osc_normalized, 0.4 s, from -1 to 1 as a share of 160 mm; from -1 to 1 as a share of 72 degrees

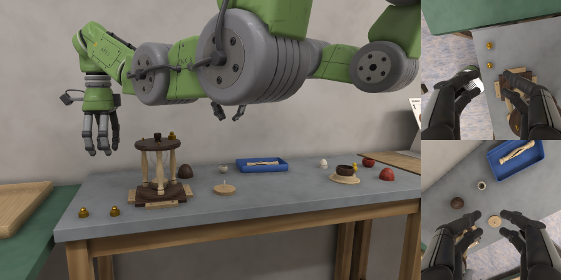R 592 -174 227, 0 1 -100, -82 -58 0, 32, tips 19 -24 146, 18 24 146, -18 24 146, -18 -23 146. L 574 253 181, 0 0 -100, 83 -55 0, 39, tips 19 28 146, 18 -28 146, -18 -27 146, -18 27 146. Base. Camera -131 440 334, 79 -58 -20, -60 -80 -1

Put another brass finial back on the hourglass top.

[0.000, 0.000, 0.000, 0.000, 0.000, 0.000, 0.49, 0.000, 0.000, 0.000, 0.000, 0.000, 0.000, 0.000, 0.000, 0.000, 0.000, 0.000, 0.000, -0.027, 0.033, -0.506, -0.002, -0.006, 0.155, 0.37, 0.000, 0.000, 0.000, 0.000, 0.000, 0.000, 0.000, 0.000, 0.000, 0.000, 0.000, 0.000, 0.000, 0.000, 0.000]
